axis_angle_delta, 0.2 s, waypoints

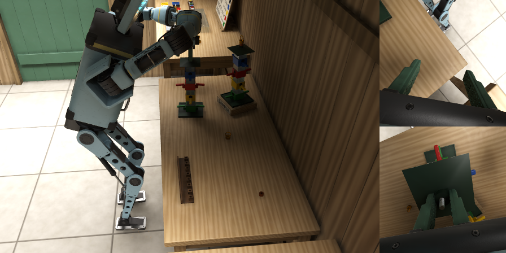R 418 74 1097, -1 0 -100, 10 99 0, 23. L 339 395 973, -33 -28 -90, -63 77 -1, 72. Base. Camera 287 -1628 1968, 6 79 -61, 100 -8 -1

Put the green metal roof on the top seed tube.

right position: 0.0 0.0 -0.6; rotation: -0.71 -0.09 0.70 0.7; gripper: 0.0
left position: 0.0 0.0 0.0
base: 0.0 0.0 0.0
